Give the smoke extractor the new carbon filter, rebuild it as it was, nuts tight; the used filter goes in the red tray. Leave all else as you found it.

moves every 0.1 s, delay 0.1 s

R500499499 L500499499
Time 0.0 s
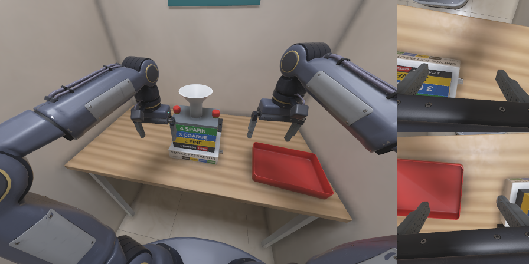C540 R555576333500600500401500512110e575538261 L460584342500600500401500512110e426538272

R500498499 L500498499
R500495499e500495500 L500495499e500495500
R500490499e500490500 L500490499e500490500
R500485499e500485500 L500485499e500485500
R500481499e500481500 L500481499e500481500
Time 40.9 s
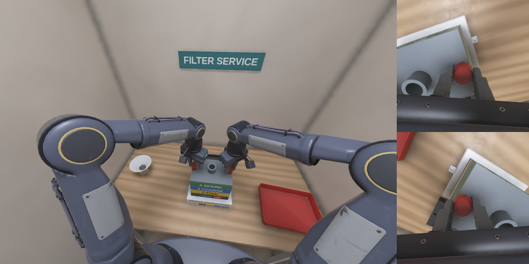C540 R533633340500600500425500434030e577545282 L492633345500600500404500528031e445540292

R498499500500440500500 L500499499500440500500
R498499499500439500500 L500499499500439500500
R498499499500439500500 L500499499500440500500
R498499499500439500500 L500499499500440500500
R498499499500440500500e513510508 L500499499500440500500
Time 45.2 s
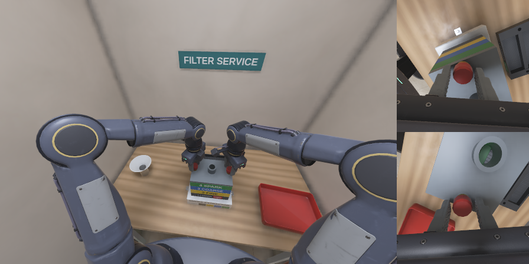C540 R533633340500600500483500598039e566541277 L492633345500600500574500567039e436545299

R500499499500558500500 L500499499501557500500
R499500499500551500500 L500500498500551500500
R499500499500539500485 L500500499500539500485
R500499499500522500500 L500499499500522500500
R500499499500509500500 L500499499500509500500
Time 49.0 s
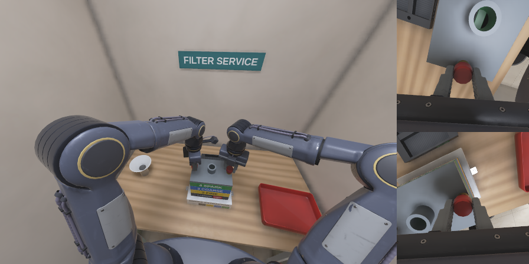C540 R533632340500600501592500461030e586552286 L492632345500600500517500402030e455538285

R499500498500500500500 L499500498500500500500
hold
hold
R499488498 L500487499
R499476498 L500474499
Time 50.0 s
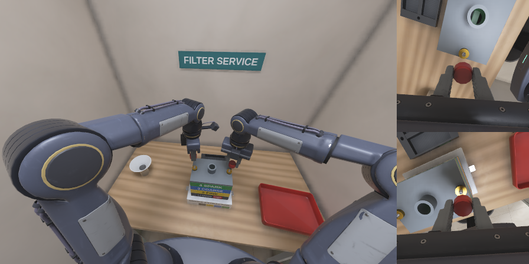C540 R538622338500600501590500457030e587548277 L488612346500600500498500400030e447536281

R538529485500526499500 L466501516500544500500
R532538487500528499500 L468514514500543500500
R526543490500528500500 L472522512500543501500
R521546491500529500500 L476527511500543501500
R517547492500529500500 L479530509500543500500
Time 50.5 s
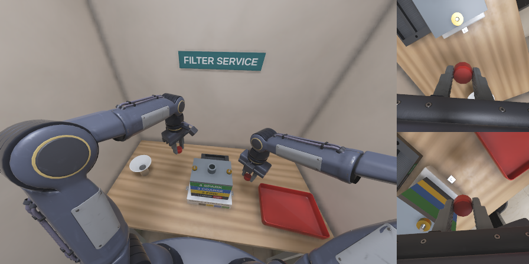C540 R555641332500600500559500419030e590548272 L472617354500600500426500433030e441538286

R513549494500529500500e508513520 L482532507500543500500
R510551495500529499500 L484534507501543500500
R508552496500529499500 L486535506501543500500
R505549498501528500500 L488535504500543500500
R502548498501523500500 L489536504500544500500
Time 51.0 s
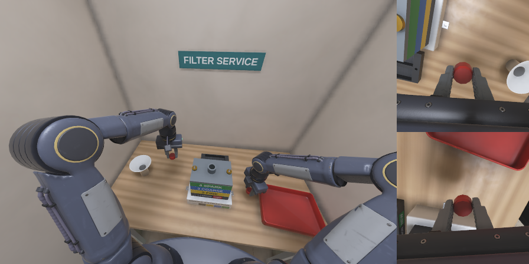C540 R562669330500600499509499400030e593556286 L463635358500600500400500507030e438542294

R501542499500515499500 L491537504500543500500
R500531499500508499500 L492537502500542500500
R500519499 L493536501500542500500
R500510499 L494537501500543500500
R500505499501499500510 L496538501501543500500
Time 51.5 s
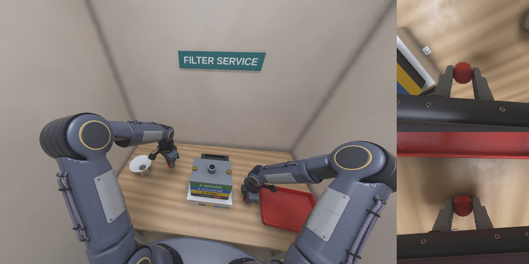C540 R562687329501600500489500401030e591563297 L459656360500600500436500577030e435549305

R500502499500500500509 L497539501501543500500
R500501499 L497540500500542500500
L498542500500535500500
L498542500500526500500
L499533500500514500500
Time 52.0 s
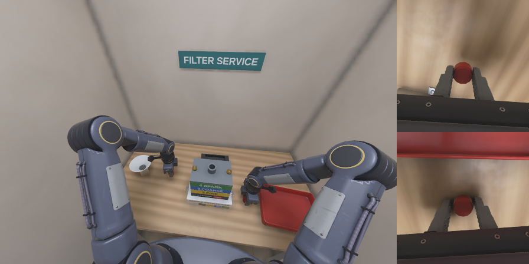C540 R562688329501600500489500401039e591564298 L457679361500600500503500600030e432562318

L500521499
L500511499
L500505499501500500510
L500502499
L500500499
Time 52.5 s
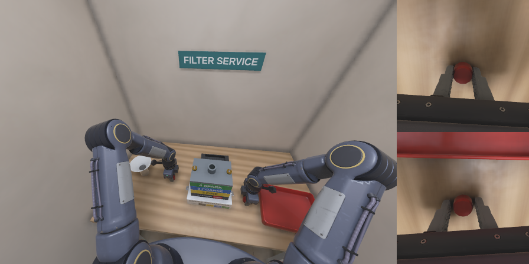C540 R562688329501600500489500401039e591564297 L457688361500600500511500599030e433565322

hold
hold
hold
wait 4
L500489500
L500476500500500500516
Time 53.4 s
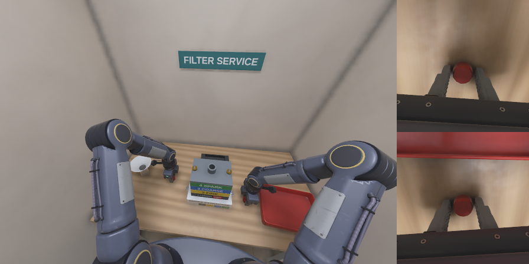C540 R562688329501600500489500401039e591564297 L457686361500600501511500599040e432565321

L501463499
L501455498
L504451497
L507450496
L512451496
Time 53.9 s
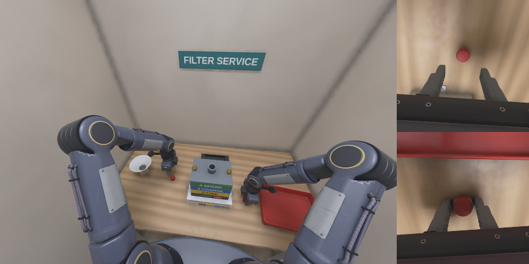C540 R562688329501600500489500401039e591564298 L459663361500600501511499599056e430553308

L515452494
L519454492
L523456491
L529459490
L532464488
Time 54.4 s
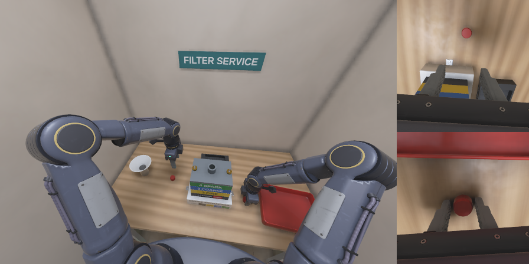C540 R562688329501600500489500401039e591564298 L470638357500600501511499599056e432545297

L536468486
L539472486
L542478485
L545482483
L545488483
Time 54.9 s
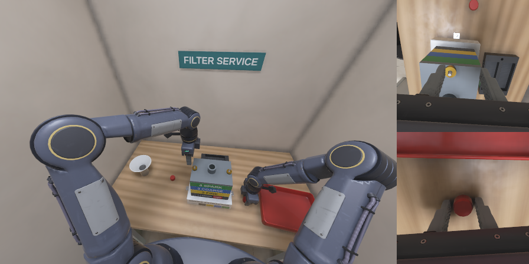C540 R562688329501600500489500401039e590564298 L492624349499600501511500599056e439543296

L547493483
L544500484
L537505486
L522513491
L507520496
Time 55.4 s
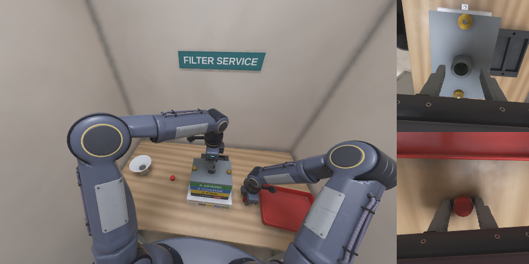C540 R562688329501600500489500401039e590564298 L513626342499600501511500599056e450545301

L499522499
L498520500
L499515499
L499508499
L499503499
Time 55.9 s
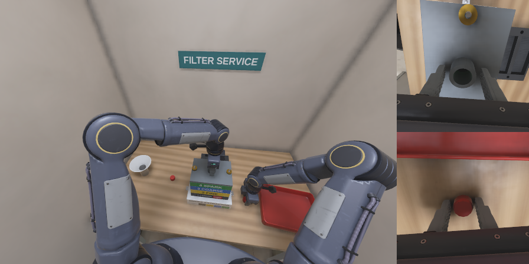C540 R562688329501600500489500401039e590564298 L513635342500600500511500599056e452546303

hold
hold
L499499499500500500475
hold
hold
hold
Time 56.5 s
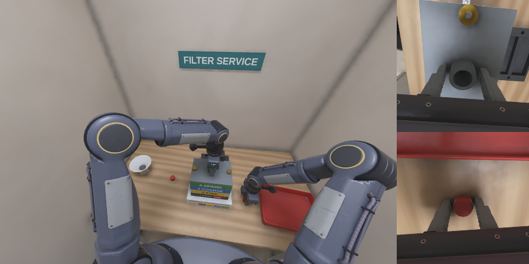C540 R562688329501600500489500401039e590564298 L513635342500600500511500599040e452546303

hold
hold
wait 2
R499486499 L500494499
R499472499 L500488499
R499458499 L499481499
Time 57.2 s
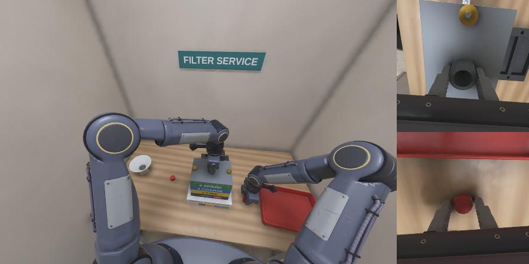C540 R562682329501600500489500401039e591560293 L513633342500600500511500599039e452546303

R499450499 L499477499
R496445500500500498500 L499473499
R491445502500500496495 L497471498
R486445504499500495500 L484472496
R483447504499500495500 L469475493
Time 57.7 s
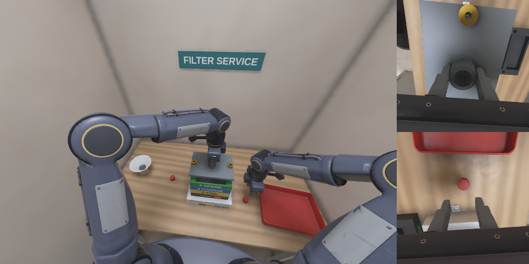C540 R559654330506600500489500401039e587548277 L510620342499600500511500599039e448543298

R478449505499500496500 L460479491
R473452507499500496500 L457482490
R467457509499500496500e489498509 L456486490
R463463510500500496500e488501517 L456491490
R458470511500500495500 L456497490
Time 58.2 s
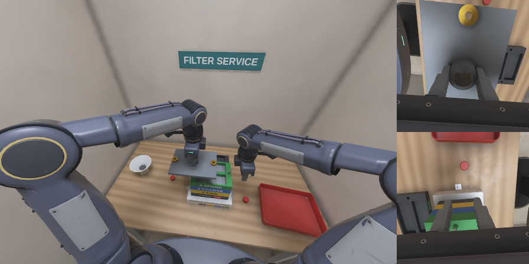C540 R544630334513599499489500401034e581545277 L488612337500600501511500599039e432539283

R454477512499500495500 L456501489
R449486513499500496500 L456507489
R450496513500500497500 L459513490
R460507510500500498500 L464519491
R474517507500500499500 L470521493
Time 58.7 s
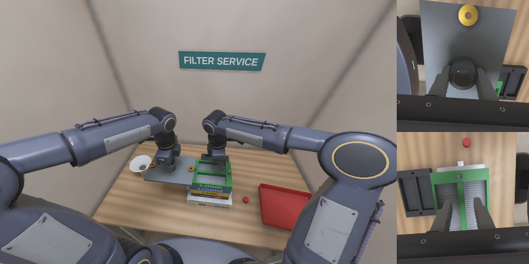C540 R519624341520598497489500401034e566549294 L466618332500600500511500599039e424538269

R487528503 L476522494
R497535500 L481522494
R501535499 L484522495
R501528499 L487522496
R501518499 L489522496
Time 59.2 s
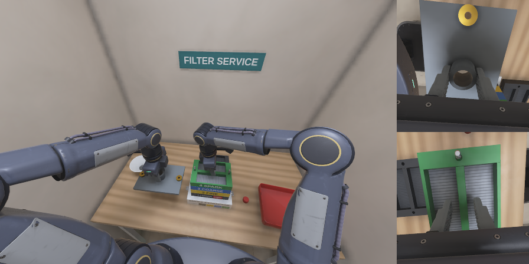C540 R515641342521598497489500401034e562554301 L455631329500600500511500599039e423538266

R501510499501500500473 L490522496
R500505498 L491522497
R500501499500500500500 L492522498
L494522497
L494522497
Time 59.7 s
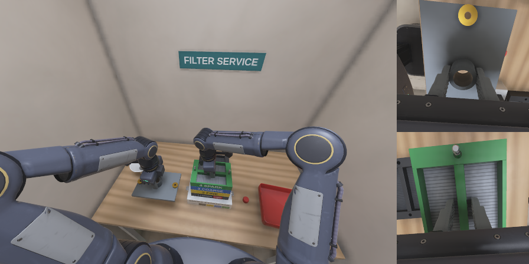C540 R515644342521598498489500401014e562555302 L450644328500600500511500599039e423539271

L495522498
L496522498
L496521498
L497521498
L498522498
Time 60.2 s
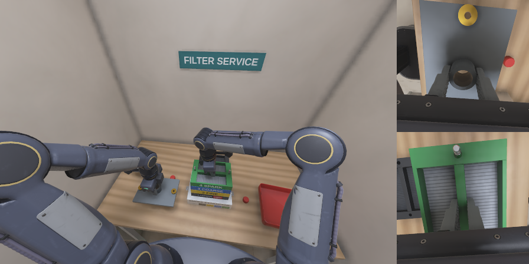C540 R515644342521598498489500401013e562555302 L448657328500600500511500599039e424541280

L498523498
L498523498
L498522498
L499521499
L500521499
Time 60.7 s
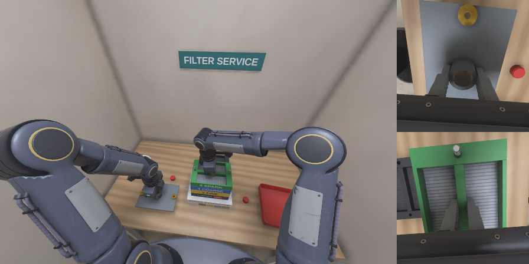C540 R515644342521598498489500401013e562555302 L446671327500600500511500599039e426545293

L500522499
L500522498
L500519499
L501516499
L501511499
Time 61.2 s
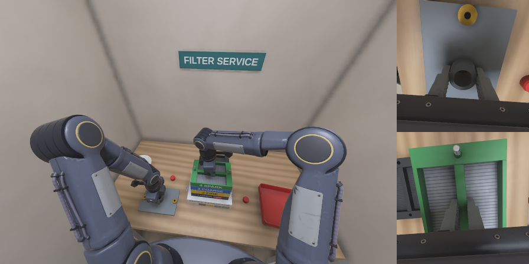C540 R515644342521598498489500401013e562555302 L446683327500600500511500599039e429551305

L500507499500500500517
hold
hold
hold
hold
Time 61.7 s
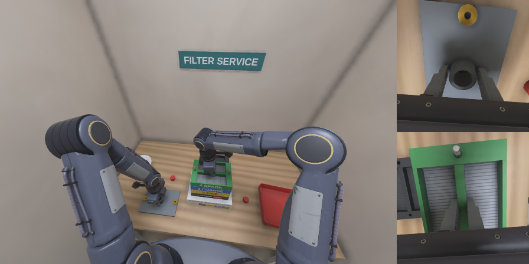C540 R515644342521598498489500401013e562555302 L446684327500600500511500599056e430552307

hold
L501500499
hold
hold
L500499499
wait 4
R501499499 L501500499
hold
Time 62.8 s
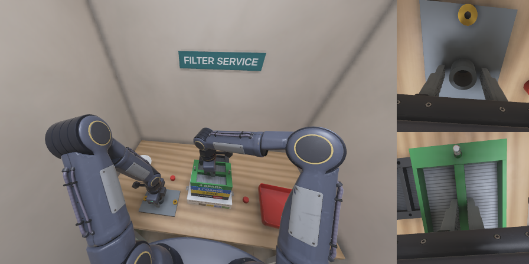C540 R515644342521598498489500401013e562555302 L446685327500600500511500599056e430552307

hold
hold
R501488498 L501487498
R501475498 L501474498
R500462498 L500461498
R500454499e504492489 L502453500
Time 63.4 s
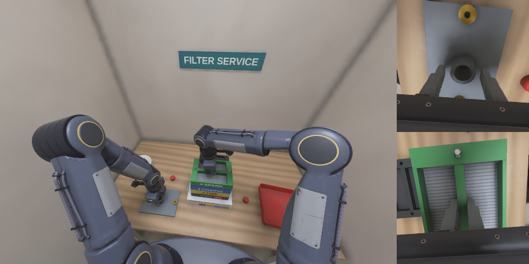C540 R516637342521598498489500401013e563552298 L446677327500600500511500599056e426547297

R501452499 L510450502500500502500
R504455501 L519451503500500504500
R515461507 L526454505501500504500
R528468513 L530457507501500504478
R538477518 L534461508500500504500
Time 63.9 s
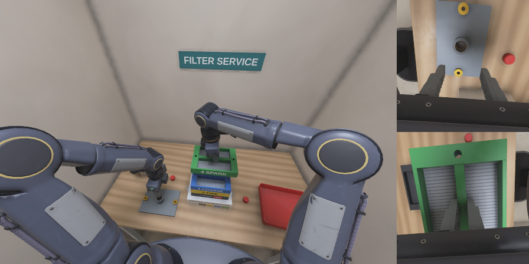C540 R520614344521598498489500401013e566548293 L455652329495600501511499599056e427540280

R542484521 L538463508500500504500
R545492522 L540466508500500504500
R544499521 L541470508500500503500
R544505521 L543472509500500503500
R542509520 L543475509501500503500
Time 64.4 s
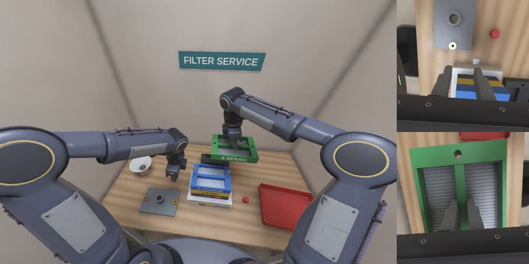C540 R543609356521598497489500401013e574550292 L475633334488599501511500599034e434539286

R542514520 L545478509501500504500
R541519520 L547480510500500504500
R539524519 L549486510500500503500
R536527517 L546493510501500503500
R533531516 L538503508
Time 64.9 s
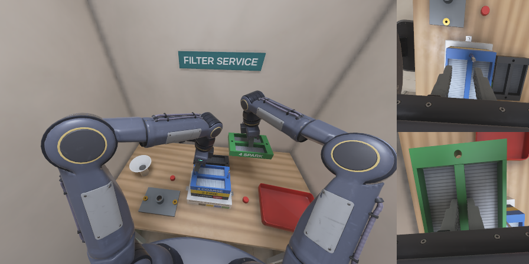C540 R565620368521598497489500401013e580556296 L501623340481598502511500599034e452543298

R529533514e513519513 L527514505500500501500
R526536513 L514526502
R524540512 L504536500
R519541509 L498543499
R516543507 L498545499
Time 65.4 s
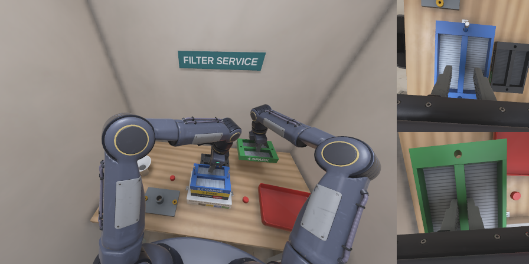C540 R580641375521598497489500401013e586566303 L511635342479598502511500599034e461549305

R514545506 L499538499
R511547506 L499527499
R508547504 L499516499
R506547502 L499509499501500500473
R503542501e505525512 L499503499
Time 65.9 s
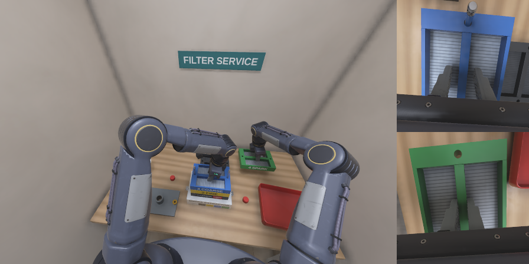C540 R587667379521598497489500401013e588579310 L511652342479598502511500599034e464552310

R501537500 L499501499
R499528499
R499516499
R499508499
R499504499500500500521
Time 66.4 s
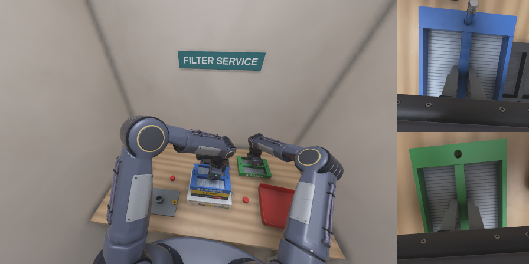C540 R587683379521598498489500401013e589587314 L511653342479598503511500599013e465552310

hold
R499499499
hold
hold
hold
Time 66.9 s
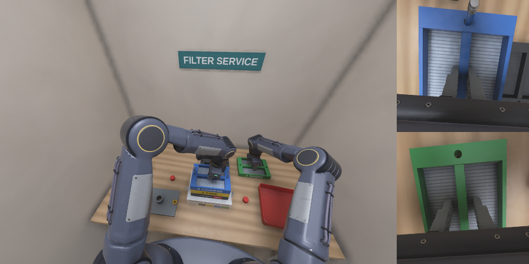C540 R588684379521598498489500401034e589587314 L511653342479598503511500599013e465552310

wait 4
R498499499 L498498499
hold
hold
R499499499
L499499500
R499497499 L499497500
R499488499 L499487499
R499476499 L499473499
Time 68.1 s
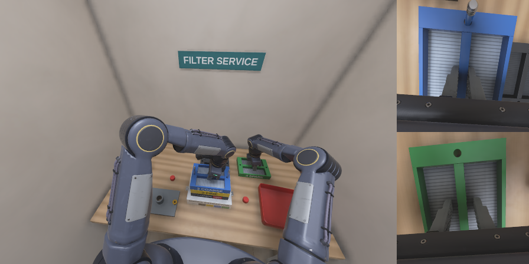C540 R587683379521598498489500401034e589586314 L510651342479598502511500599013e464552309

R499463499 L499459499
R497456498 L499450499
R486453492 L499445499
R473456486 L498447499
R467459483 L493451505
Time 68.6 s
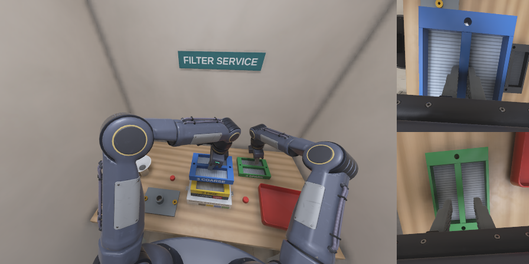C540 R581660376521598498489500401034e587572307 L510625342479598503511500599013e458546301

R467462483e492478487 L487458512
R466464483 L478467522
R465466482 L470475531
R463467481 L464486536
R462469480 L462496538
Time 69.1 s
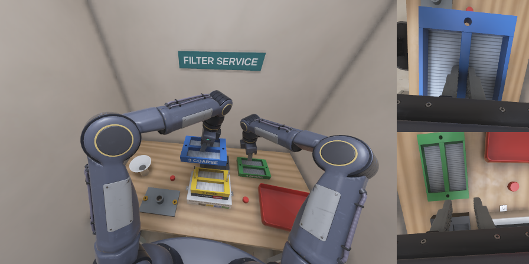C540 R563641367521598498489500401034e581560300 L498609356479598502511500599013e452545301

R461471479 L462504538
R462473480 L464511536
R461475479 L466518535
R459476478 L467524534
R458477478 L469530531
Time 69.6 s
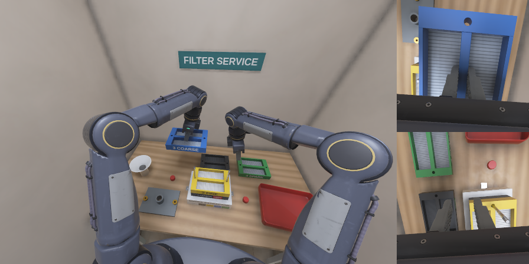C540 R542627356521598498489500401034e574552294 L478617376479598502511500599013e447551309

R458481478 L472533528
R456486476 L475537526
R456492476 L478541523
R462502480e485502507 L481545519
R471513484 L483547516
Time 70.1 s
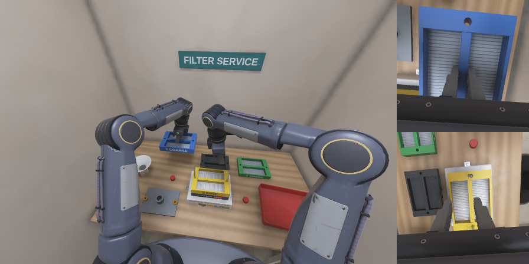C540 R519621344521598498489500401034e565550294 L465639390479598502511500599013e445560320

R485526491 L487548513
R495536496 L490548510
R501543499 L493550507
R501548499 L495551505
R501549499 L497550503
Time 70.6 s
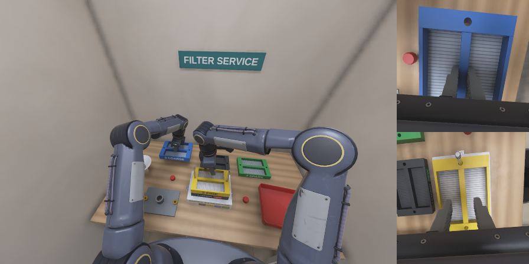C540 R515642342521598497489500401034e562554301 L459667395479598502511500599013e445573330

R501545499 L498544501
R500536499 L499533499
R500525499 L500520499
R500514498 L501510499
R501508499 L501505499
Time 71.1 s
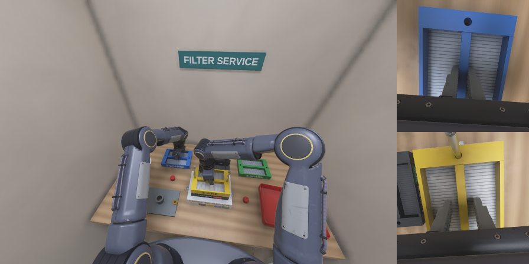C540 R515660341521598497489500401034e559560307 L459684396479598502511500599013e446582334

hold
hold
R500499499500500500473 L500499499500500500521
hold
hold
R501500499
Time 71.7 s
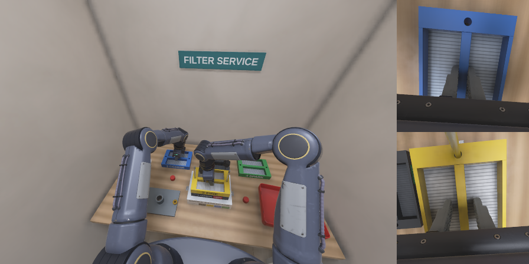C540 R515661342521598497489500401033e559561308 L459684396479598503511500599019e446583335

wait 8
R501500499 L501499499
hold
hold
hold
R501487499e506498497 L500489499
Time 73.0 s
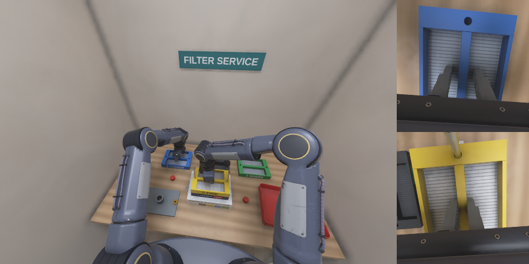C540 R515661342521598497489500401013e559561308 L459684396479598502511500599034e446583335

R501472499 L500477499
R500457499 L501466499
R500448498 L500463498
R500442499 L500469499
R500445499 L500481499
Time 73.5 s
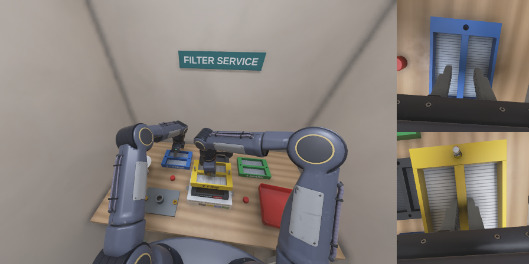C540 R516638342521598498489500401013e563553299 L459669396479598503511500599034e445574330

R500451500 L500491500
R503461500 L500497499
R515472506
R528479513
R540483519
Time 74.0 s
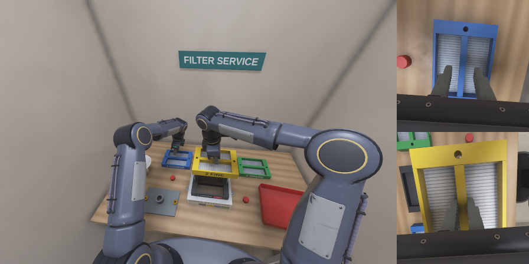C540 R522619345521598497489500401013e566549293 L459667396479598502511500599034e445574330

R545486522
R550489524
R549494524
R550498525e517509505
R550503525
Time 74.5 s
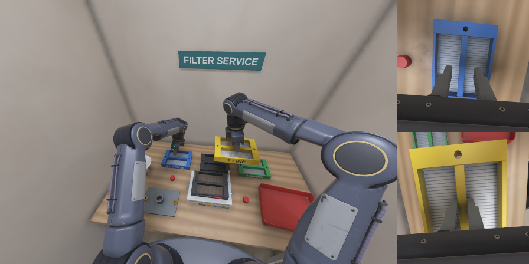C540 R547615358520598497489500401013e575551292 L459667396479598503511500599034e445574330

R549509524
R546515522 L500499499
R544522521
R542528520
R537535518
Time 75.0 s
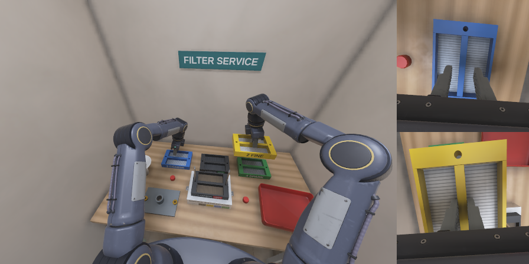C540 R572625371521598497489499401013e582559298 L459667396479598503511500599034e444574330

R532541516
R525546512
R520550509
R515551507e510526515
R510552505e509527515
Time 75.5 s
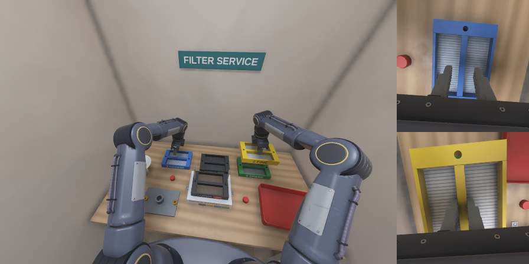C540 R586651378521598497489500401013e588571305 L459667396479598503511500599034e444573330

R505551502e506525514
R503548500
R501536499
R499523499
R499512499
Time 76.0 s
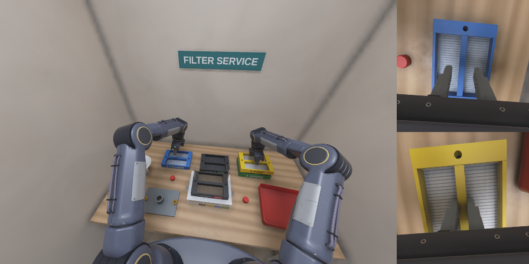C540 R588674379521598497489500401013e589581311 L459667396479598502511500599034e444573329

R500506499500500500521
hold
hold
hold
hold
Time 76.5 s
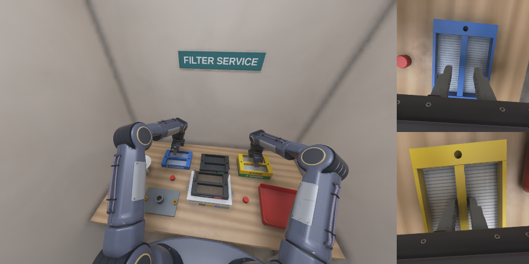C540 R588676379521598497489500401034e589582312 L459667396479598502511500599034e444573330

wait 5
R499499499
L499499499
hold
hold
hold
R500489499 L499509499
R500477499 L499519499
